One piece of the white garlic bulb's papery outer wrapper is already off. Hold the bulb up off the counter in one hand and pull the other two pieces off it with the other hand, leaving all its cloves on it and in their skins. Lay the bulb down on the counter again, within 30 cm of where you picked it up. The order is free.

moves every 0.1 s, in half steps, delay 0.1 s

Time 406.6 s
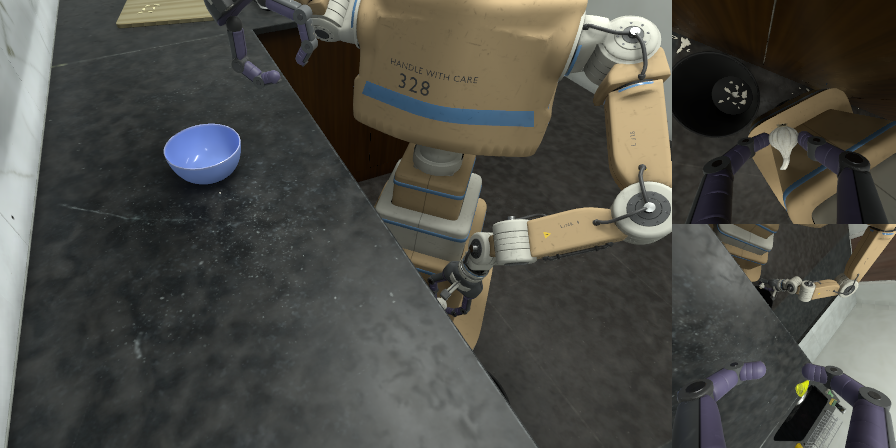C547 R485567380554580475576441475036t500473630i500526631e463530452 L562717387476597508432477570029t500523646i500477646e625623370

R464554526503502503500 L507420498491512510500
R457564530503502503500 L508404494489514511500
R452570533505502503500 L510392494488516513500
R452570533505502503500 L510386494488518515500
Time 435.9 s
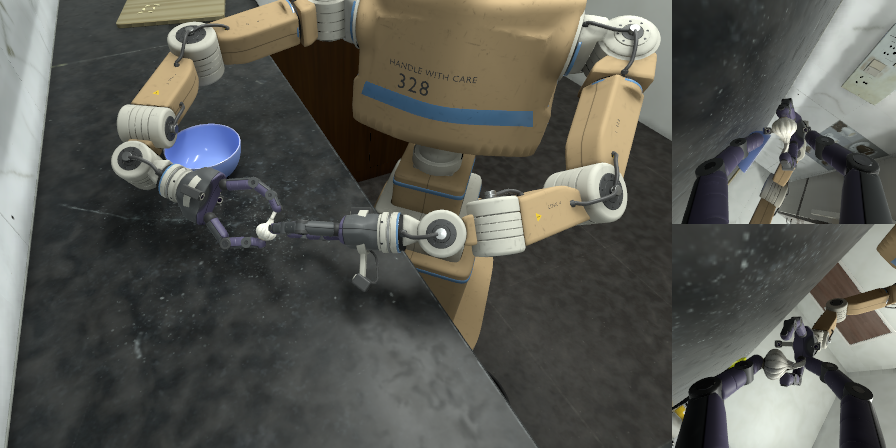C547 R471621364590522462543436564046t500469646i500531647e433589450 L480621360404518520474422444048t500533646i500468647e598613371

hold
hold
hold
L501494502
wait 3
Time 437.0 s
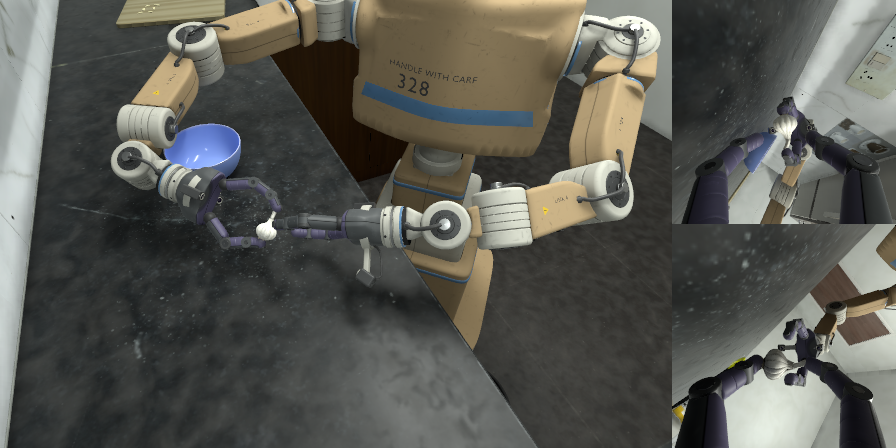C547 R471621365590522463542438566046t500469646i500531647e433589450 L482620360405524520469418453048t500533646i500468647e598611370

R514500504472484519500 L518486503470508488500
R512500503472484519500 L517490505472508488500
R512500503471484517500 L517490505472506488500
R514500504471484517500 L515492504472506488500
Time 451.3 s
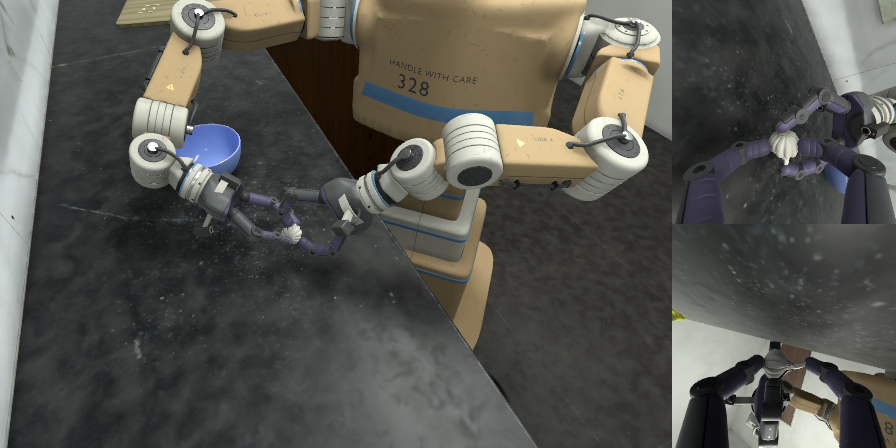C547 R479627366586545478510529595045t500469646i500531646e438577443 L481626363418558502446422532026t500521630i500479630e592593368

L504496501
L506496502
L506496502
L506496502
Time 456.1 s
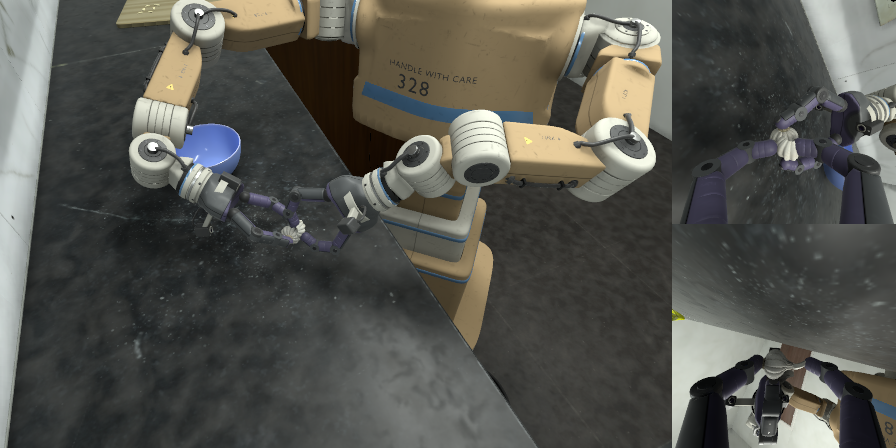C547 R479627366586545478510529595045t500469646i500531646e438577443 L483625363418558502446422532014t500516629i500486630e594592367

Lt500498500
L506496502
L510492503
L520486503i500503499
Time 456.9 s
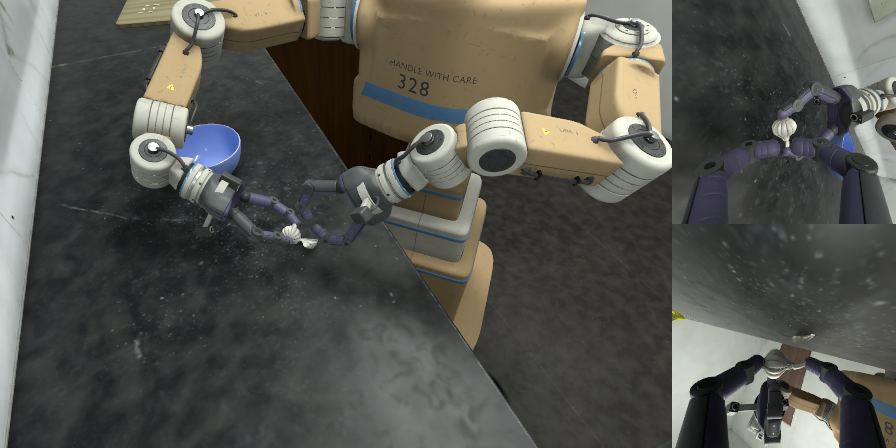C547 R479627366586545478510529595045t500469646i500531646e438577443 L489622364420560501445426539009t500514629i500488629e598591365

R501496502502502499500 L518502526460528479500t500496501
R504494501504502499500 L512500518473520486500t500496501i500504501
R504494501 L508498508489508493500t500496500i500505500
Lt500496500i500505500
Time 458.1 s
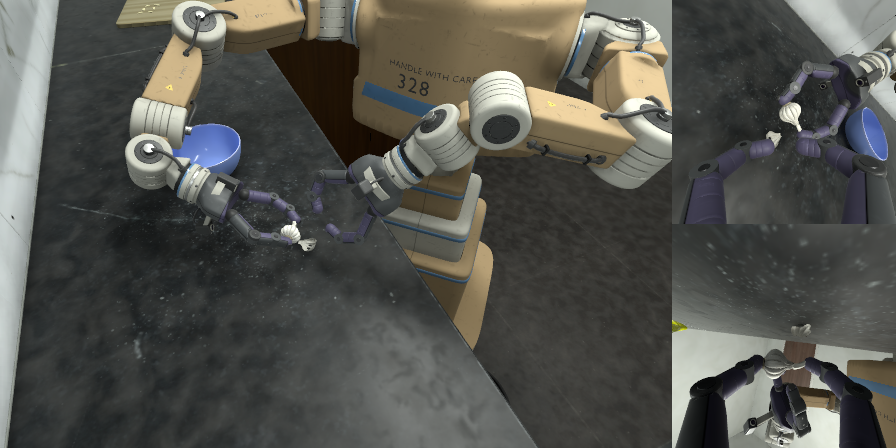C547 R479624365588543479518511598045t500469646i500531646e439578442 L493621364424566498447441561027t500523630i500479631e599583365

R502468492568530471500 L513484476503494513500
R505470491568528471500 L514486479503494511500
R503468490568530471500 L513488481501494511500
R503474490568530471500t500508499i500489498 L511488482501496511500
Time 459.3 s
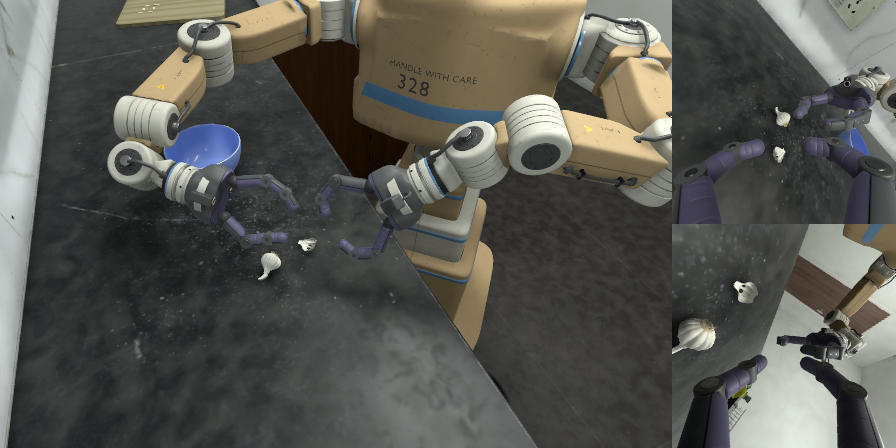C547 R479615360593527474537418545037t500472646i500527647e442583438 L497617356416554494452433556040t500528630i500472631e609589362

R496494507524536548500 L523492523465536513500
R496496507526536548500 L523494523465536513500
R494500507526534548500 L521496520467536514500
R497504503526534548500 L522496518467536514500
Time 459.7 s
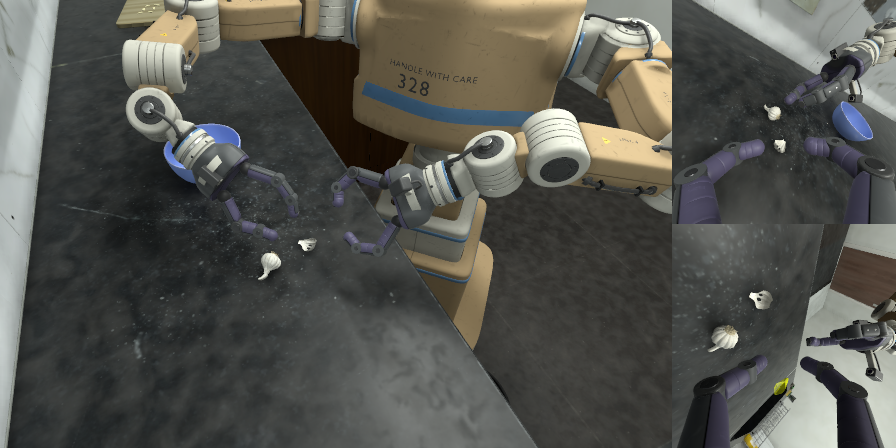C547 R477615360570560461570430517038t500472646i500527647e436573446 L501616360411546503475447581040t500528630i500472631e616592360

R499508502526534548500 L520494518466536512500
R498510501526534548500 L520494520466536512500
R498514501524536550500 L519494522467536514500e519484497
R498516501524536550500 L519494522467536514500e518442494
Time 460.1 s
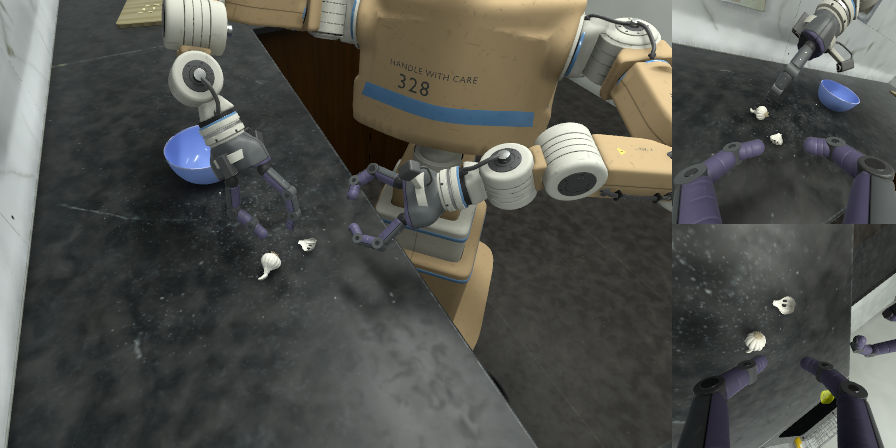C547 R474618361534586462590458486038t500472646i500527647e442561444 L504615364410541516502468595040t500528630i500472631e622592360

R499518502525534546500e593456438 L518494519470532513500e513408499
R499516502524530542500e603458441 L517494513473528509500e501406504
R499508502514518526500e572476461 L512494507484516506500e495446505
R501502502505508512500
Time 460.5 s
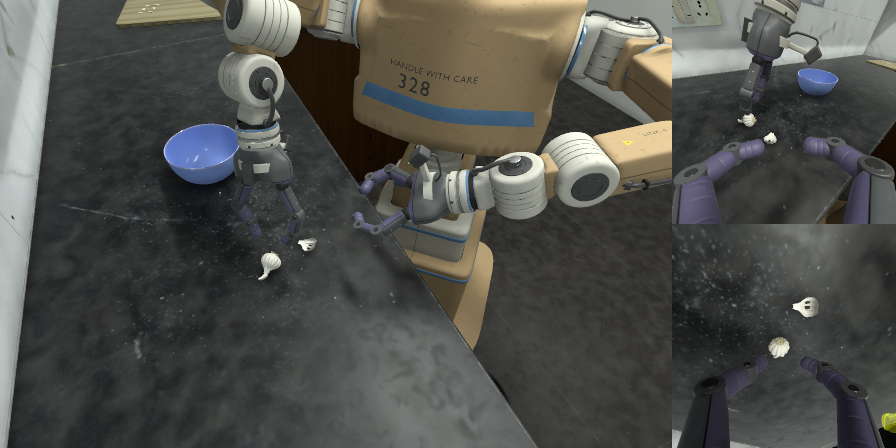C547 R473622361498596473592491461038t500472646i500527647e459551433 L508614368412538527525489596040t500528630i500472631e625577360

R501500502
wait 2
L501498502
hold
R499500504 L499500504
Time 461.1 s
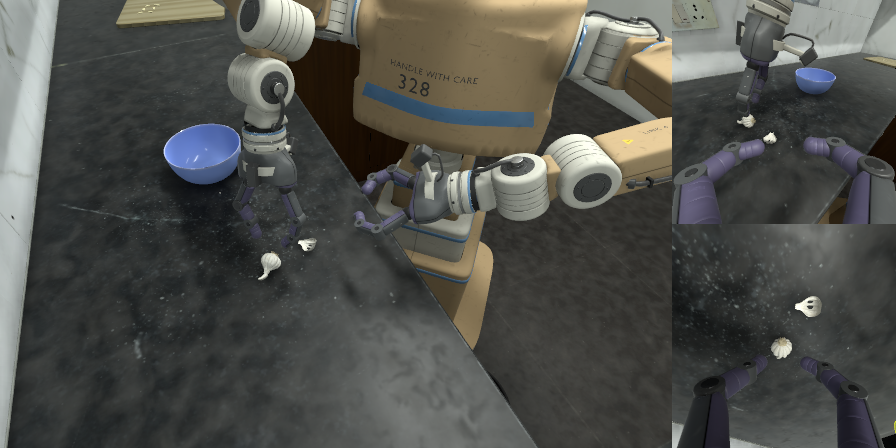C547 R473623361495596474591494459038t500472646i500527647e463550431 L508614368412538528526490596040t500528630i500472631e625574360

hold
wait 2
Ri500501500
Rt500493502i500507501
Rt500478504i500519503
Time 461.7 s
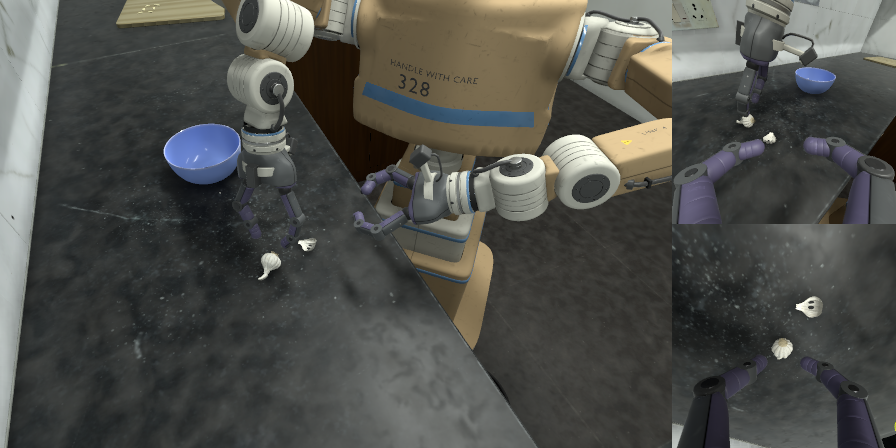C547 R473623361495596474591493459038t500472646i500527647e462550432 L508614368412538528526490596040t500528630i500472631e625575360

Rt500464502i500535502
Rt500463498i500535499
Ri500524497
Ri500515496
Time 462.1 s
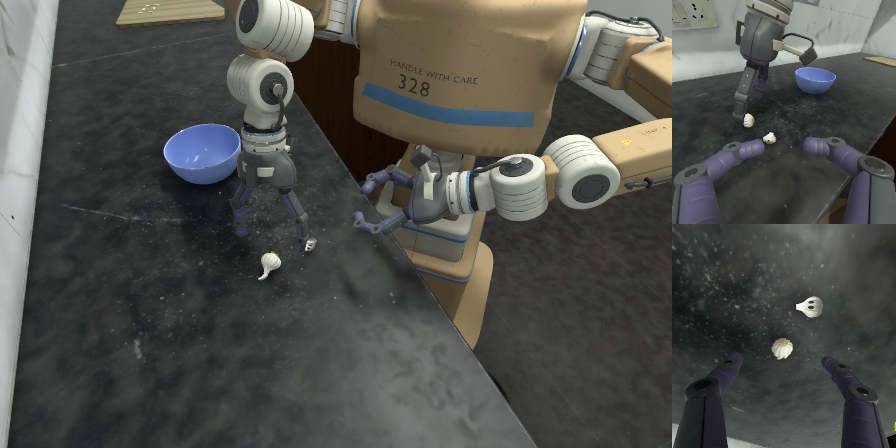C547 R472623361495596474591493459105t500437649i500559650e462550432 L508614368412538528526490596040t500528630i500472631e625575360

Ri500508498
Rt500498499
hold
Lt500505505i500494505
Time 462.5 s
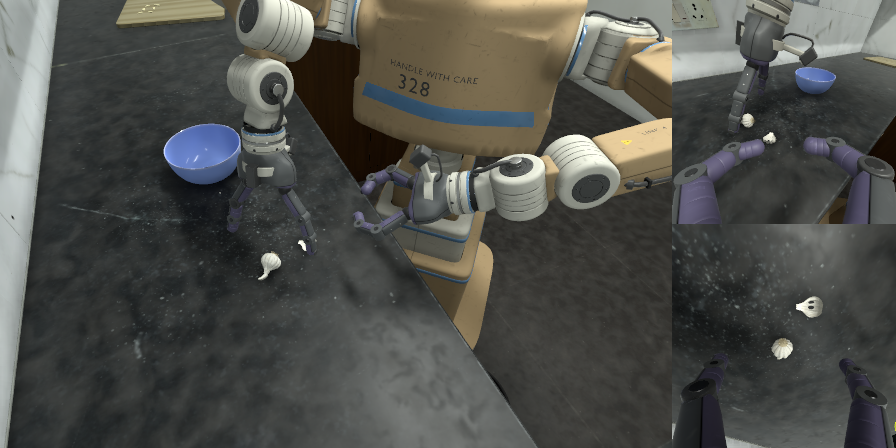C547 R472623361495596474591493459126t500426647i500574647e462550432 L508614368412538528526490596040t500528630i500472631e625575360

Lt500519514i500480514
Lt500533516i500465516
Lt500537509i500462509
hold
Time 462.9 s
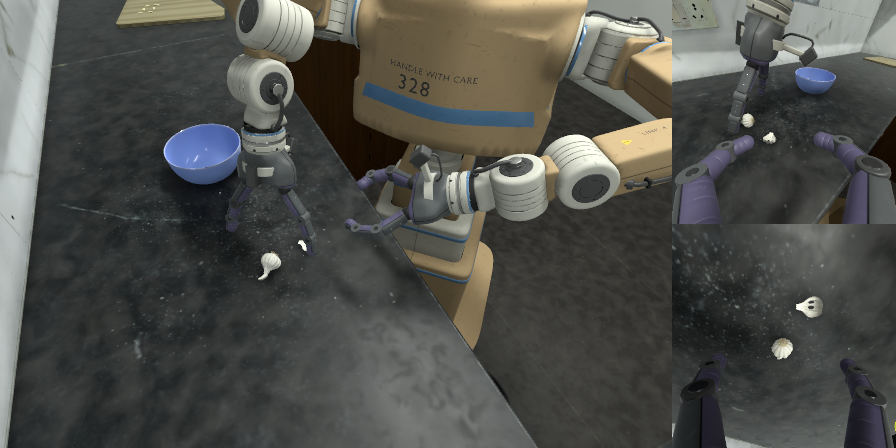C547 R472623361495596474591493459126t500425646i500574647e462550432 L508614368412538528526490596080t500548645i500451645e625575360

Lt500513498
hold
hold
R501500502t500506500i500494500 Lt500495500i500507500
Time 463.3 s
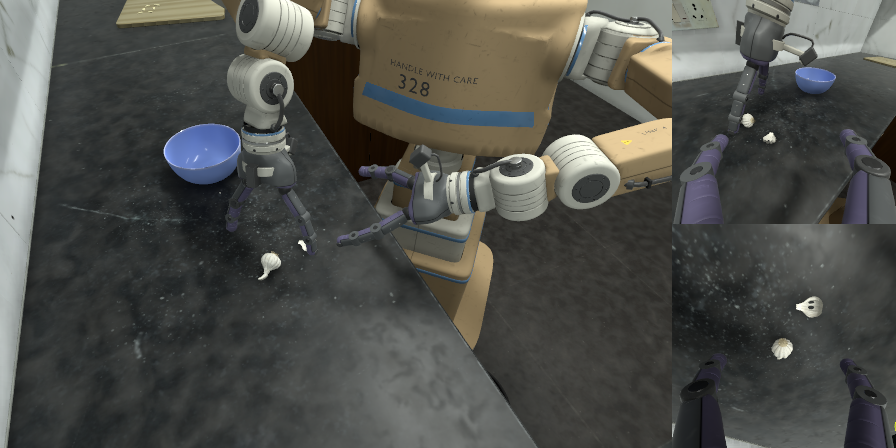C547 R472623361495596474591493459126t500425646i500574647e462550432 L508614368412538528526490596126t500573646i500426646e625575360

R501502502t500513500i500488500 Lt500486500i500513500
R499504502t500512500i500488500 Lt500487500i500512500
R499504502t500510500i500489500 Lt500491500i500511500
R500504500t500506500i500489500 Lt500494500i500512500
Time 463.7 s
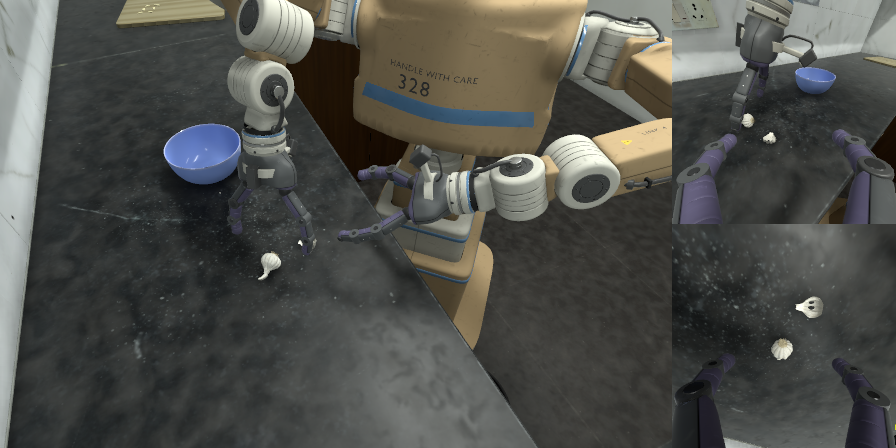C547 R472624361495596474591493459109t500437646i500563647e462551431 L508614368412538528526490596108t500562646i500438647e625575360

R500504500t500505500i500489500 Lt500495500i500512500
R499504502t500505500i500489500 Lt500495500i500512500
R499506502t500506500i500489497 Lt500494500i500512500
R500506500t500508500i500489493 Lt500492500i500505500
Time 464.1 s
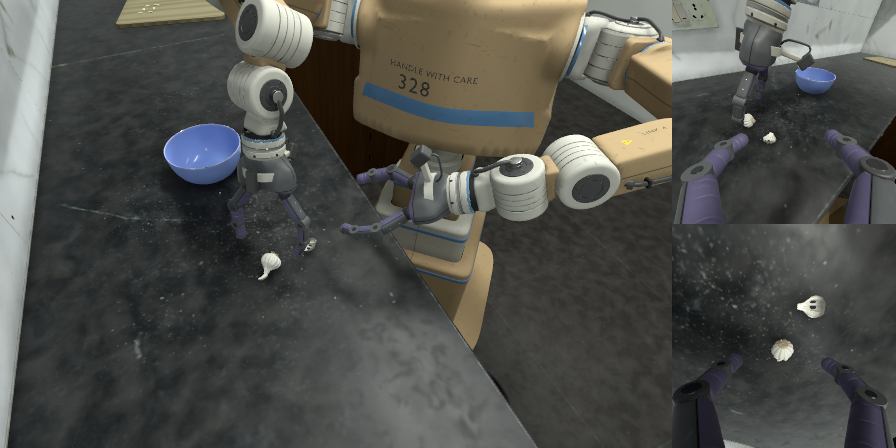C547 R472625360495596474591493459089t500445646i500550647e462552431 L508614368412538528526490596086t500555646i500452647e625575360

R500506500t500508500i500487487 Lt500491500i500505500
R500506500t500508498i500488487 Lt500491500i500504500
R499506502t500508494i500491491 Lt500492500
R499504502t500508491i500497496 Lt500502500i500505500
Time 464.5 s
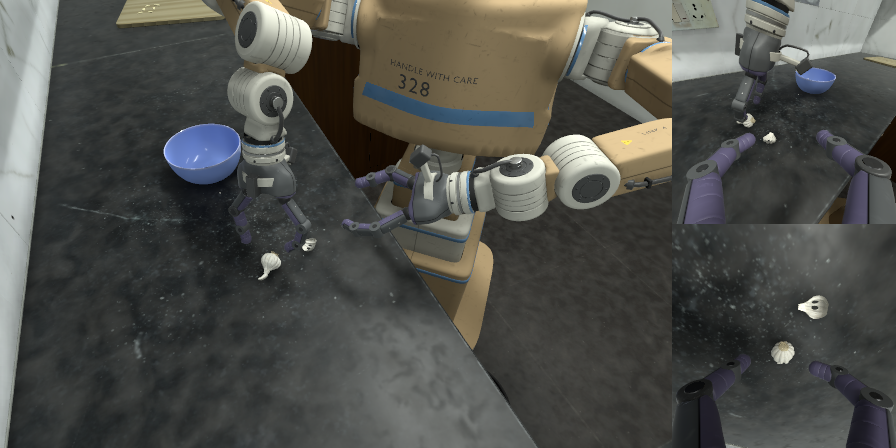C547 R472627360495596474591493459062t500454646i500533635e462553430 L508614368412538528526490596068t500545646i500459647e625575360

R500504500t500510488i500499499 Lt500497500i500510499
R500504500t500510494i500497499 Lt500498500i500502500
R501506502t500503503i500494498 Lt500492499i500505499
R501504502t500497502i500500499 Lt500498500i500495500
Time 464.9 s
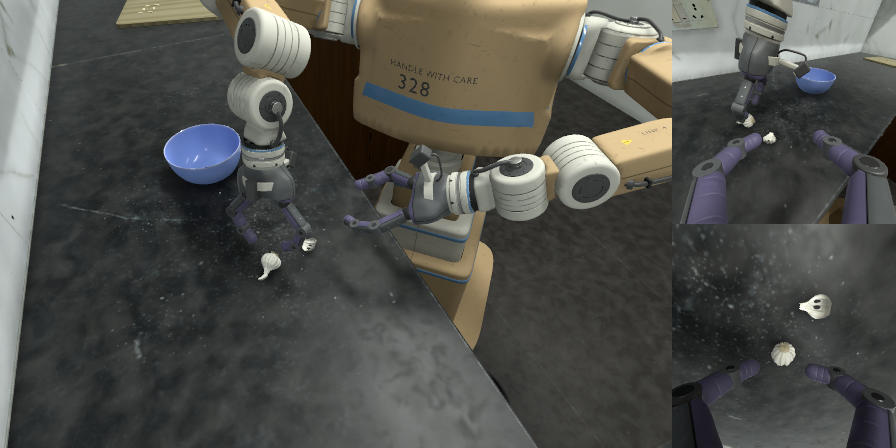C547 R472629359495596474591493459045t500467634i500529631e462554430 L508614368412538528526490596057t500541646i500467646e625575360

R499504502t500500494i500502500
R499504502t500503492i500503501
R499502502t500504495 Lt500501500
R500502500498500501500t500499500i500500501
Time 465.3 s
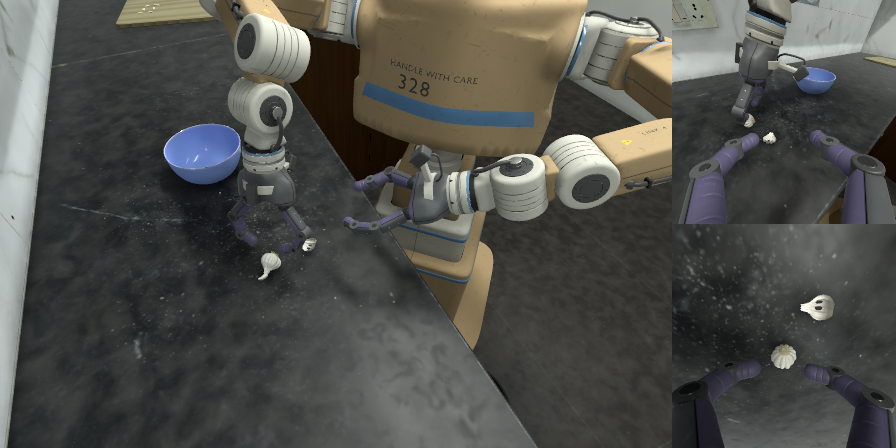C547 R472630359495596474591493459043t500468631i500528630e462555430 L508614368412538528526490596059t500538646i500463646e625575360

R500502500t500500501i500496499
R501502502t500502500i500501500
R501502502i500501500
hold
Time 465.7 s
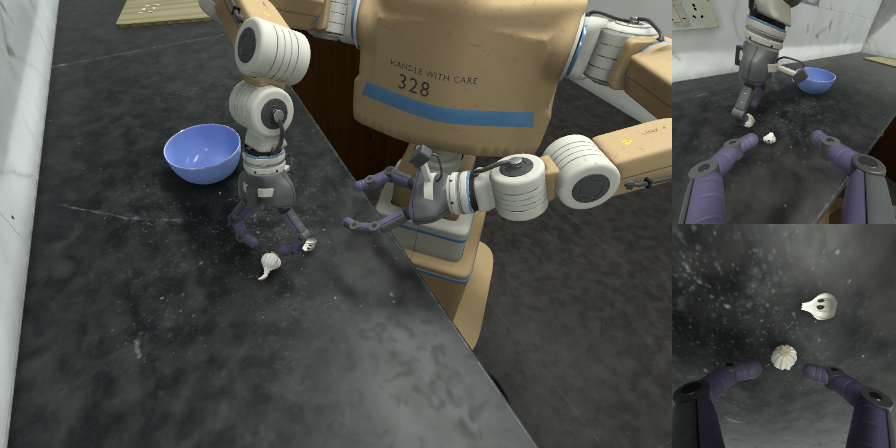C547 R471631359495596473591494459041t500469631i500527630e461555430 L508614368412538528526490596060t500539646i500462646e625575360

R499502502
hold
R501500502
hold
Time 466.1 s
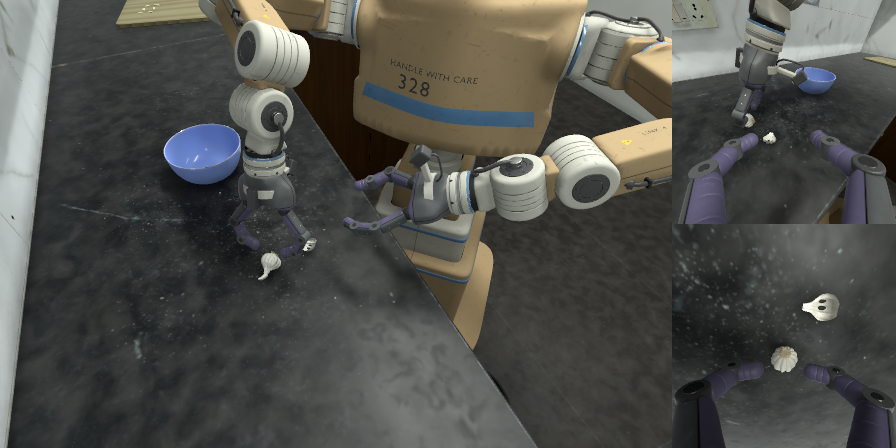C547 R471632359495596473591494459041t500471630i500528630e461556429 L508614368412538528526490596060t500539646i500462646e625575360

R501498502
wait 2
R500510500
R499522496498498499500
R500524494
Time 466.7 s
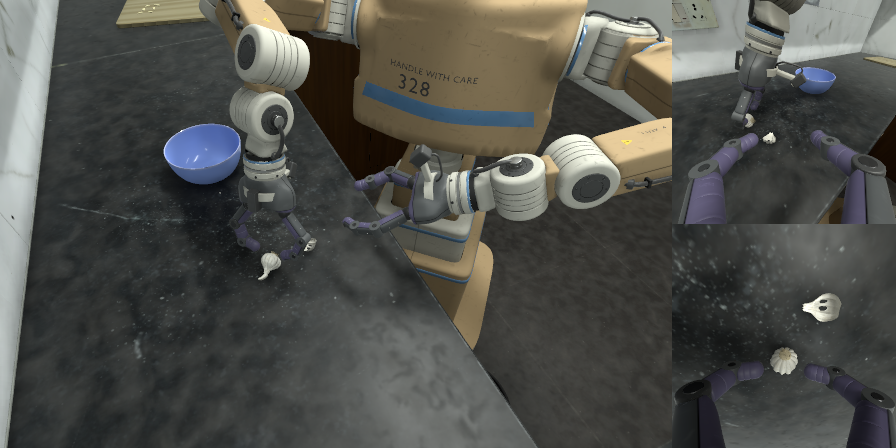C547 R471634358495596473591493460041t500471630i500528630e461556429 L508614368412538528526490596060t500539646i500462646e625575360

R499520496
R501516498
R498512499498500501500
hold
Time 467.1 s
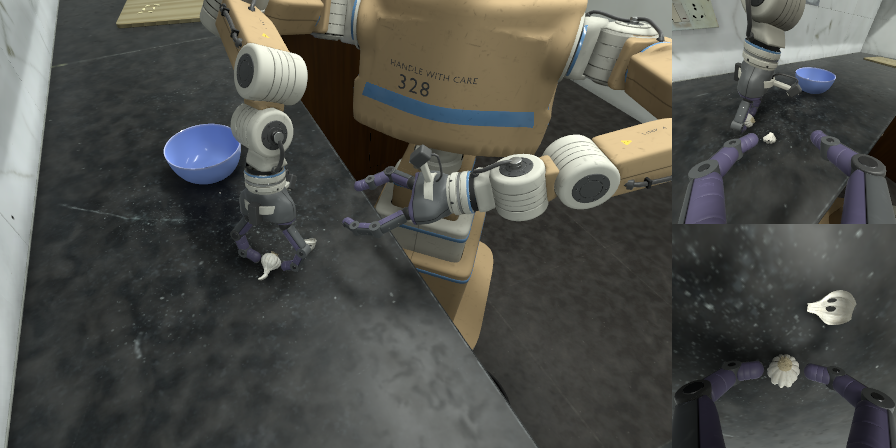C547 R471639357495596472592493460041t500471630i500528630e461560428 L508614368412538528526490596060t500539646i500462646e625575360

Rt500506499i500494500
Rt500502500i500499500
Rt500503499i500496499
R501498502t500503500i500495500
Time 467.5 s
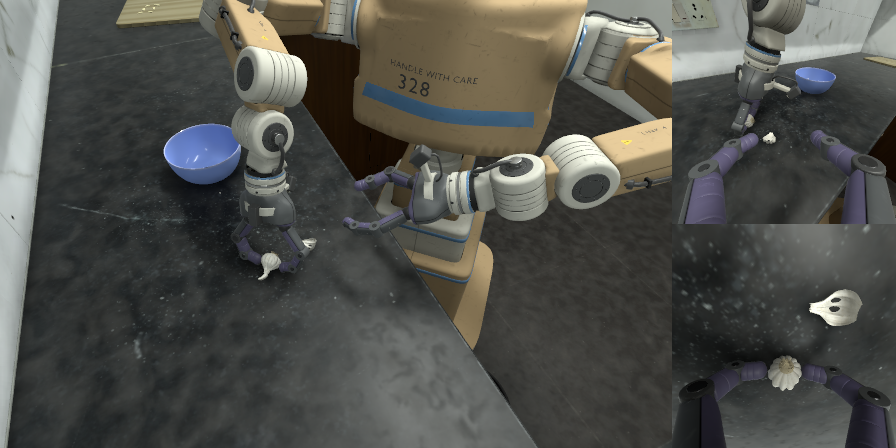C547 R471639357495596472592493460035t500474630i500526630e460560428 L508614368412538528526490596060t500539646i500462646e625575360

hold
Rt500503501i500496501
Rt500499500i500499500
Rt500500499i500497498
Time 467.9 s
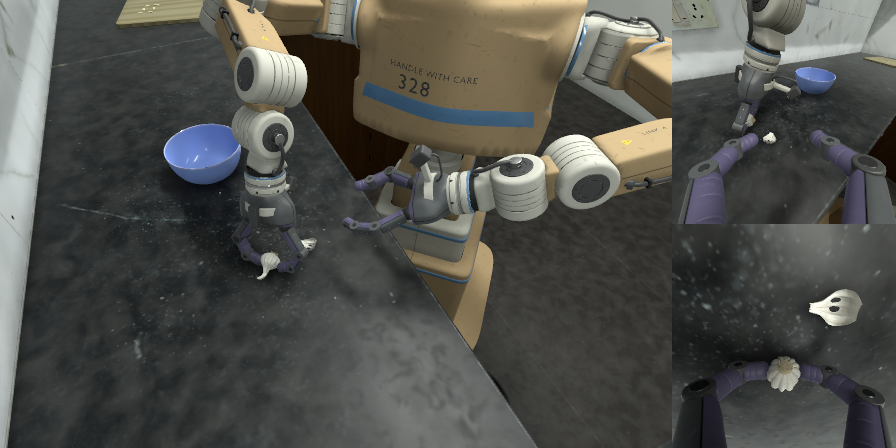C547 R471639356495596472592493460028t500477630i500521631e460560428 L508614368412538528526490596060t500539646i500462646e625575360

Rt500502498i500495497
hold
Rt500504499i500495499
hold
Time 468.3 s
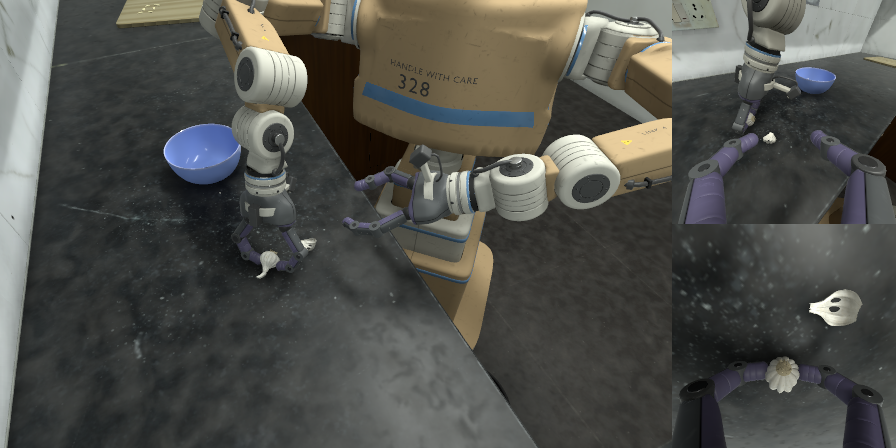C547 R471639356495596472592493460025t500477629i500519629e460560428 L508614368412538528526490596060t500539646i500462646e625575360

Rt500504499i500495499
hold
Ri500494498
Rt500504499
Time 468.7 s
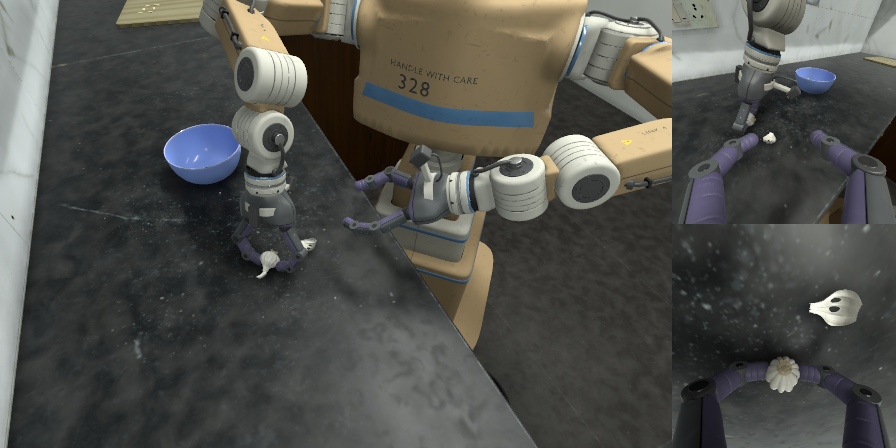C547 R471639356495596472592493460024t500478629i500519630e460560428 L508614368412538528526490596060t500539646i500462646e625575360

hold
hold
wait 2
R501478502
R501460504498498499500
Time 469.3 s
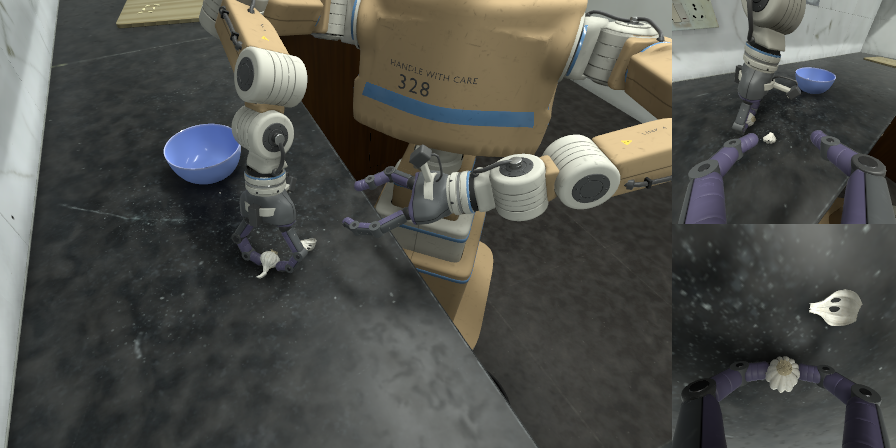C547 R471639356495596472592493460023t500479630i500518630e460560428 L508614368412538528526490596060t500539646i500462646e625575360

R502456515493496496500
R504462524484494491500 L499498502
R502474532473490486500 L487504501498500499500
R501484535465486482500e405520582 L475512502494500500500e468496502
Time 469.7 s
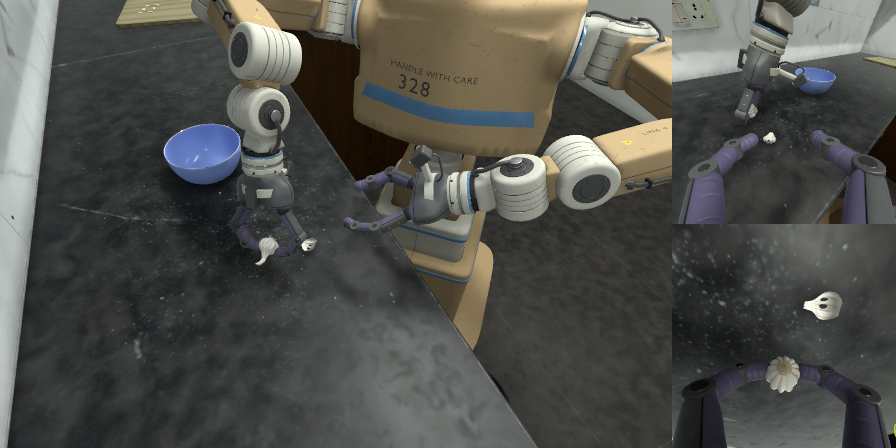C547 R471632359498594466592488463023t500479630i500518630e455557433 L508614368412538528526490596060t500539646i500462646e625575360

R502492540462484479500e405536592 L463520500491498502500e453494506
R504494540460484479500e416548596 L454524500491498504500e447498506
R506496541460484479500 L450528501488498505500e440504509
R506498539462484479500 L449528503489496503500e437508510
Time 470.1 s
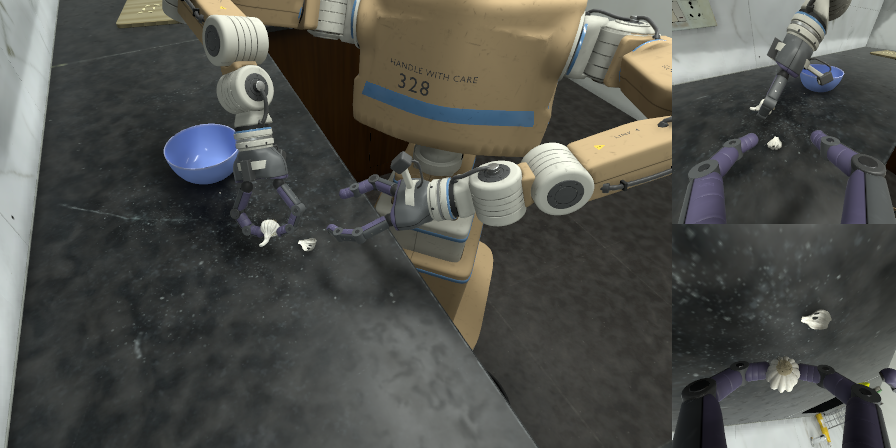C547 R472629365514581443593468479023t500479630i500518630e436563452 L500619368411538525526495597060t500539646i500462646e616574361

R505496536466486480500 L453524506493496502500
R504496530471488484500 L459520508
R504496518482492489500 L465516507
L471512507
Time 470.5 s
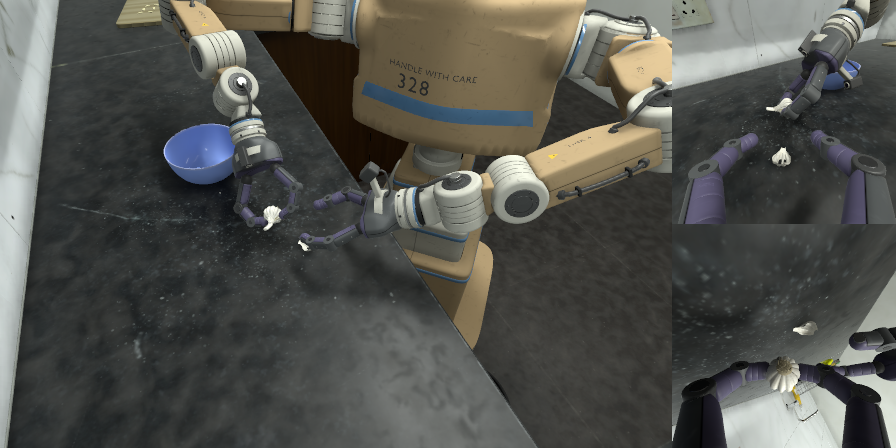C547 R473628372530562427589454497023t500479630i500518630e426575471 L489624368410538522524501597060t500539646i500462646e605576363

L478508506e466506512
R504498501500500500500 L484506506e475500510
Le484504506
hold
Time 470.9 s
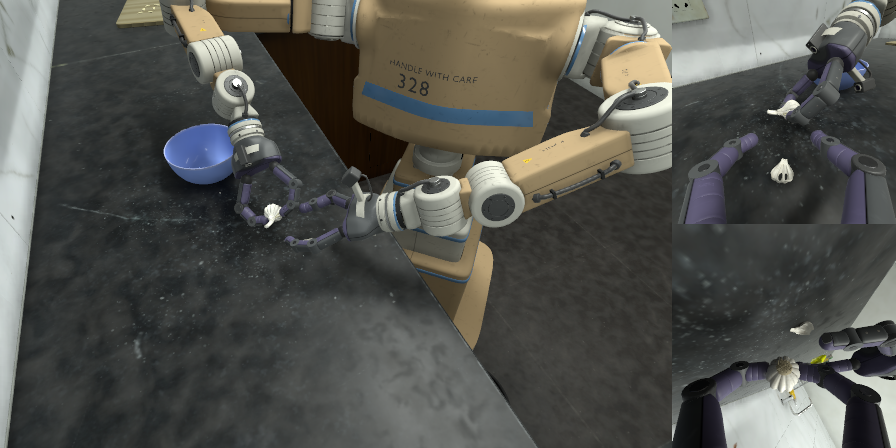C547 R473628373532559426588452500023t500479630i500518630e425576473 L484627369410538522524501597060t500539646i500462646e599578365

hold
hold
R501498502
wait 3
L490496506493498502500t500497500i500504500
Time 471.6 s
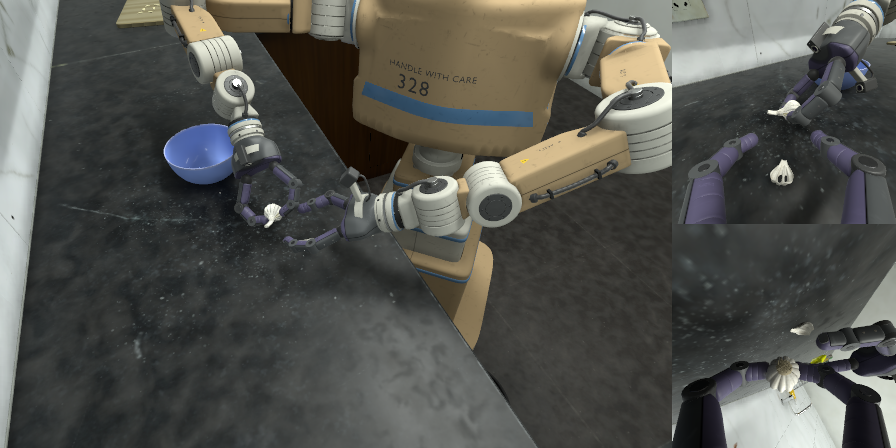C547 R473628373532559426588452500023t500479630i500518630e425576473 L483627370410538522524501597060t500539646i500462646e598578365

L477496510488496505500t500494499i500509499
L469496515488494505500t500498500i500503500
L470496513491494504500t500501500i500498500
L475494510i500496501
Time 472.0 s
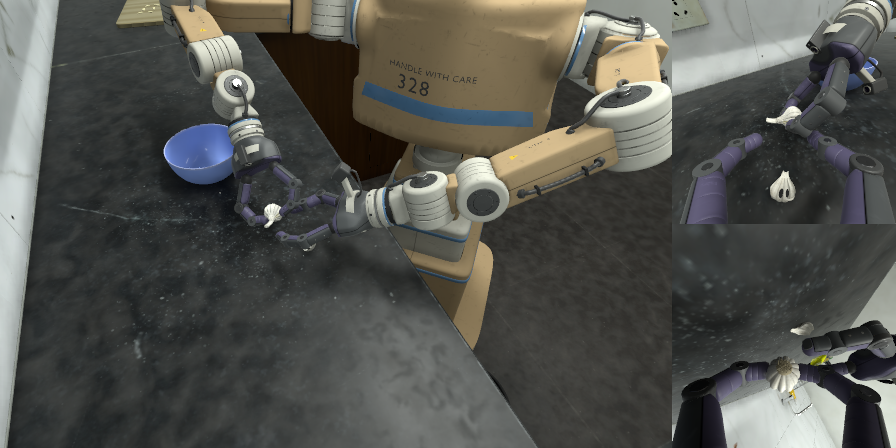C547 R473628373532559426588452500023t500479630i500518630e425576473 L479627371409537517521507597051t500535646i500468646e595578367

L481494507
L486494507
L489494503
hold
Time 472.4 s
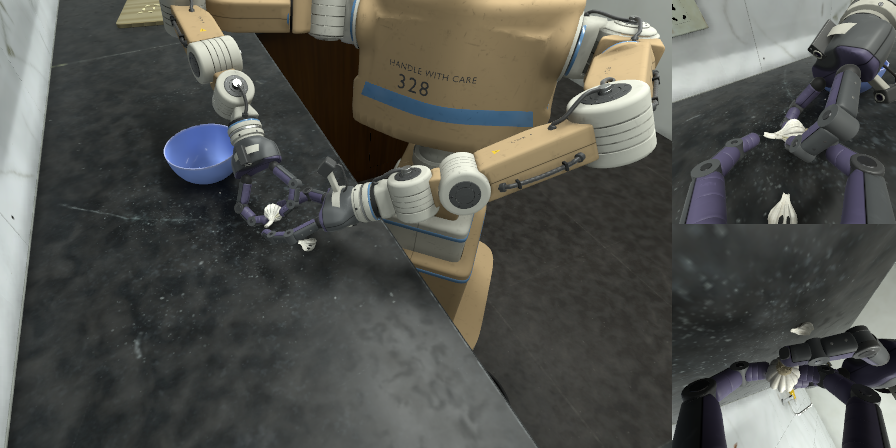C547 R473628373532559426588452500023t500479630i500518630e425576473 L474627372408537515520509598057t500537646i500464647e591578369

L501496502
hold
hold
L501496502
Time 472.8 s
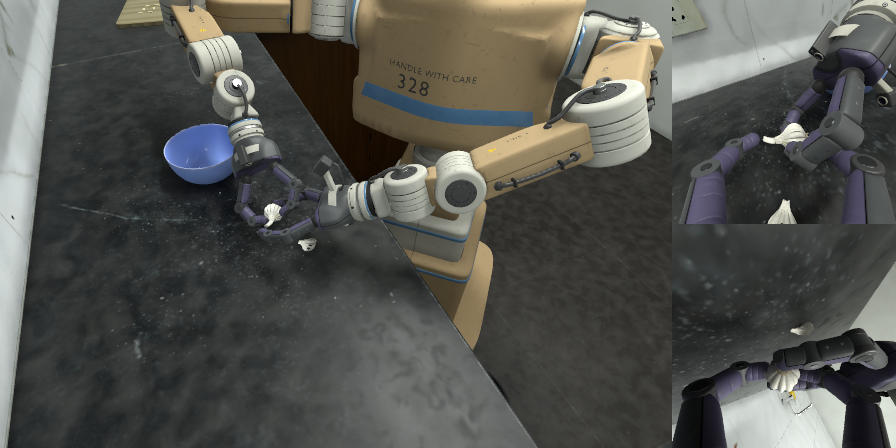C547 R473628373532559426588452500023t500479630i500518630e425576473 L473626373408537515520509598057t500537646i500464647e590579369

L503494505498498499500
hold
Lt500495500i500505500
hold
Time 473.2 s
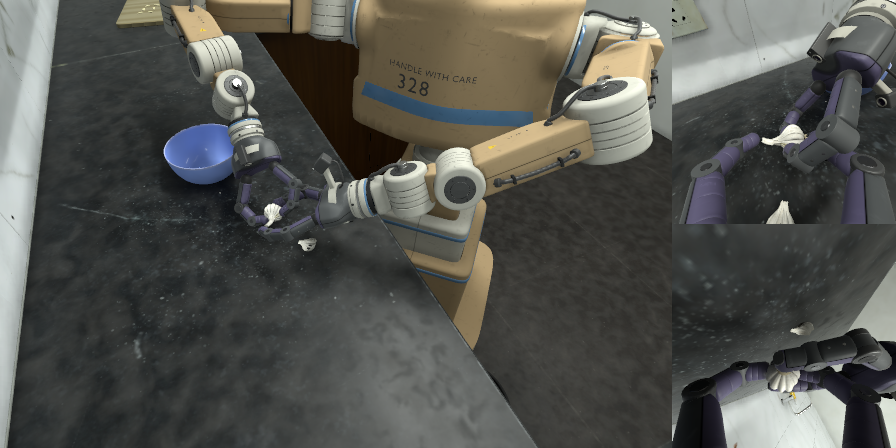C547 R473628373532559426588452500023t500479630i500518630e425576473 L473626373408537514519510598056t500537646i500464647e590578369

Lt500495500i500505500
Lt500498500i500503499
Li500503499
Lt500498500
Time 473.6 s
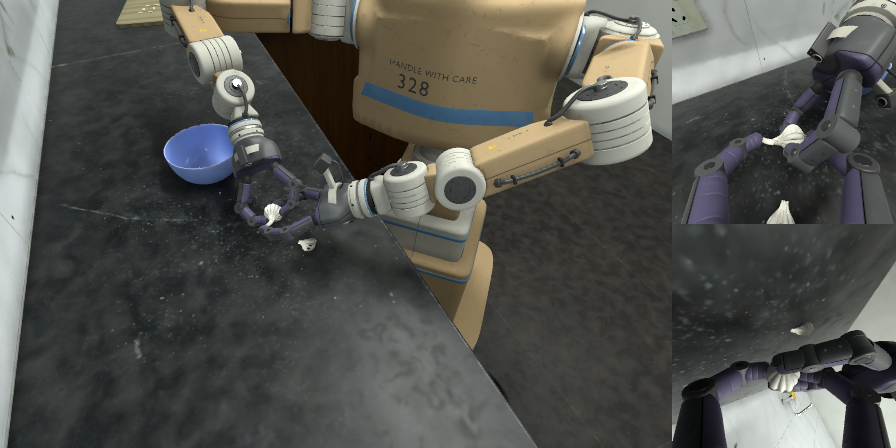C547 R473628373532559426588452500023t500479630i500518630e425576473 L473626373408537514519510598048t500532646i500468647e590578369

hold
hold
Lt500499500i500501500
Lt500501500i500501500
Lt500502500i500498500
Lt500502500
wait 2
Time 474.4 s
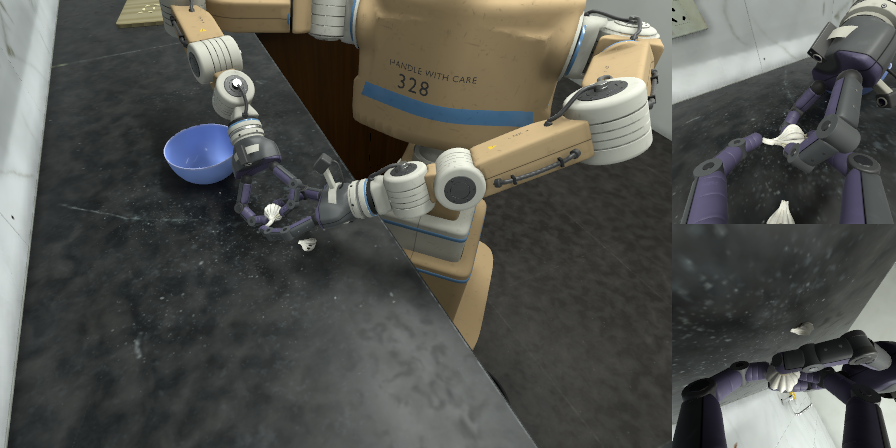C547 R473628373532559426588452500023t500479630i500518630e425576473 L473626373408537514519510598050t500534646i500467646e590578369

hold
L504498501
hold
hold
Lt500498500i500502500
hold
hold
Lt500498500i500503500
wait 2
Lt500498500
Li500503500
hold
Ri500495499 Lt500496499i500506499
Ri500496499 Lt500495499i500507499
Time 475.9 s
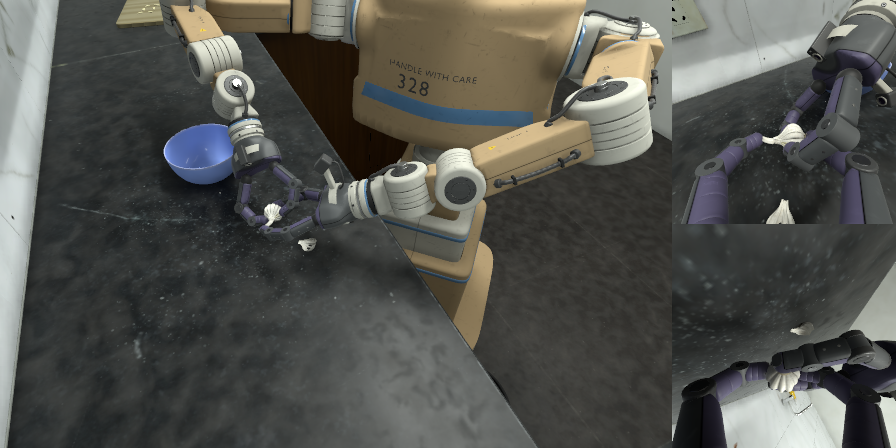C547 R473628373532559426588452500023t500479630i500518630e425576473 L473626373408537514519510598047t500532646i500468647e590578369

Rt500503499 Lt500494499i500508499
Lt500495499
Rt500501499i500498499 Li500508498
Rt500500499i500499500
Rt500498500i500502500
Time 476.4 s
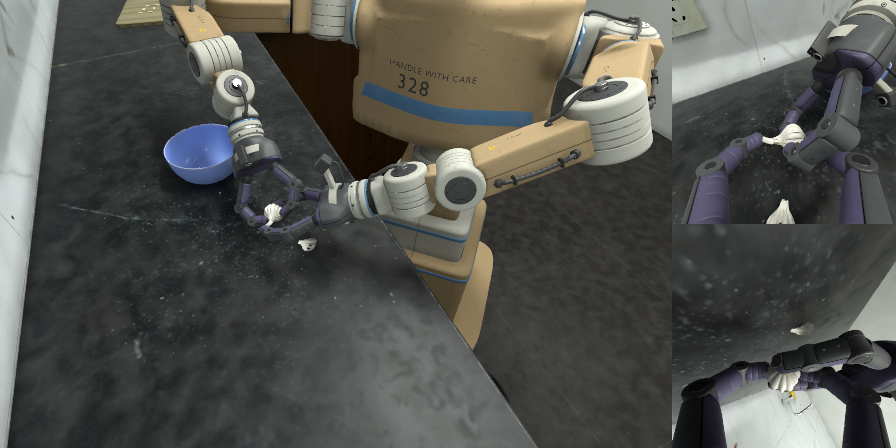C547 R473628373532559426588452500024t500478630i500519630e425576473 L473626373408537514519510598045t500531646i500469647e590578369

Rt500496501i500504500
Rt500491502i500511500
Rt500493501
Ri500506500
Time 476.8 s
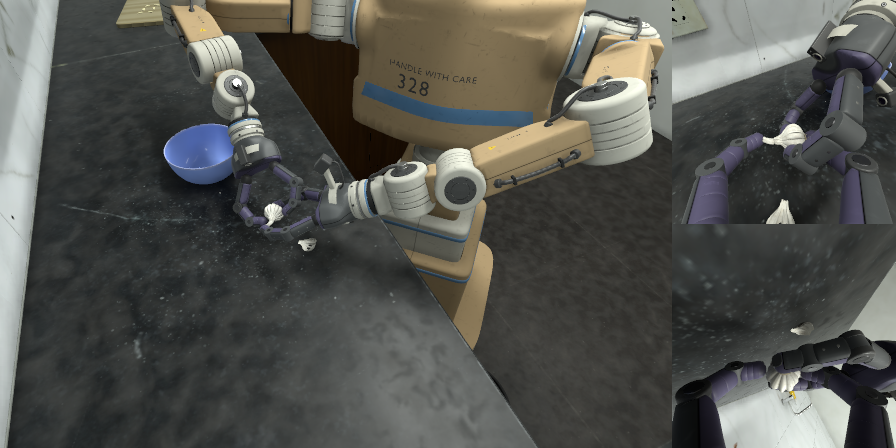C547 R473628373532559426588452500038t500472631i500526631e425576473 L473626373408537514519510598045t500531646i500469646e590578369

hold
Rt500500499
hold
R501496502505494495500
R499494504514484487500
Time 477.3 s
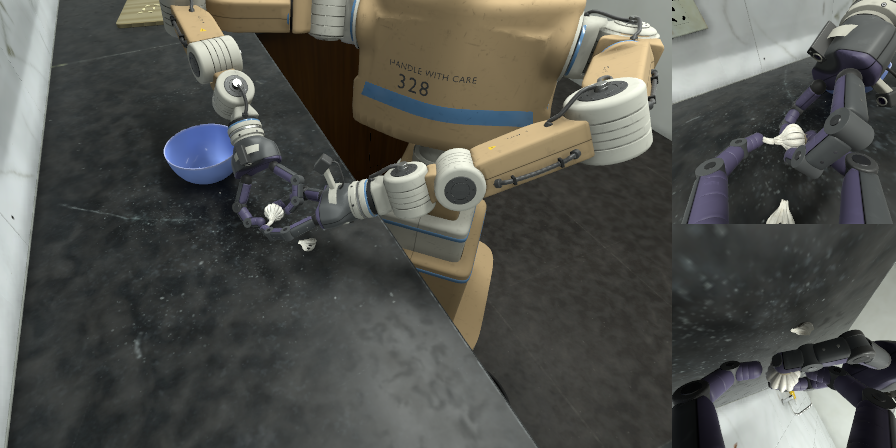C547 R473628373533559426587451500043t500470630i500530631e425576473 L473626373408537514519510598045t500531646i500469646e590578369

R497490505522476481500
R495490505524474480500
R497490505524474480500
R497492505524472480500
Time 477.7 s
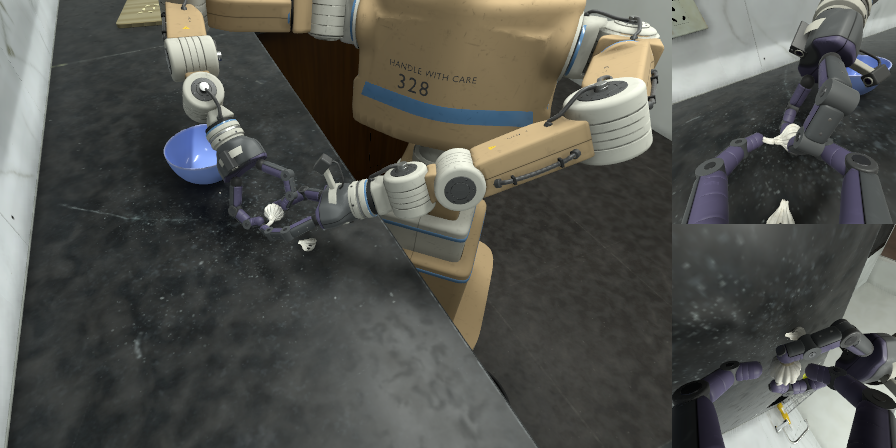C547 R472628374552563443579440505043t500470630i500530631e426575471 L473626373408537514519510598045t500531646i500469646e590578369

R497494503524472480500
R498494501524472480500
R499494502527472478500
R501496504527474478500
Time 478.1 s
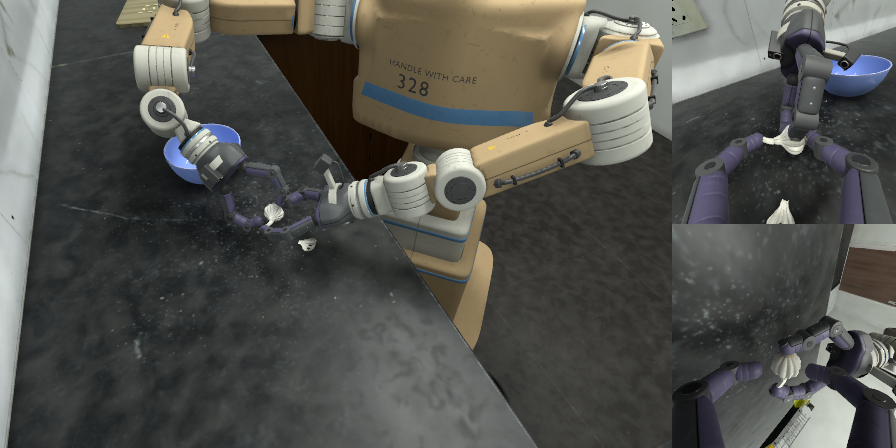C547 R472627375571562467568427509043t500470630i500530631e429573460 L473626373408537514519510598045t500531646i500469646e590578369

R501494504519480484500
R503494503508490494500
R503496503502496499500
hold
